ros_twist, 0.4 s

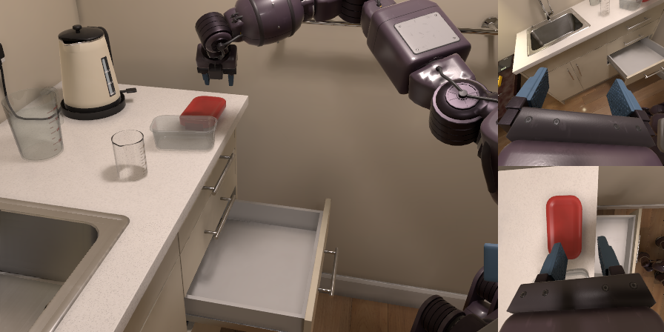R 438 -772 1051, -30 -46 -83, -82 58 -2, 50. L 549 89 1154, 44 -85 -29, -86 -31 -41, 94. Camera 1017 302 1536, -45 -72 -53, -85 53 0

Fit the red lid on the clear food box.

right_twist: {linear: {x: -0.036, y: -0.099, z: -0.053}, angular: {x: 0.03, y: 0.06, z: -0.36}}
right_gripper: {position: 0.050}
left_twist: {linear: {x: 0.000, y: 0.000, z: 0.000}, angular: {x: 0.00, y: 0.00, z: 0.00}}
left_gripper: {position: 0.094}
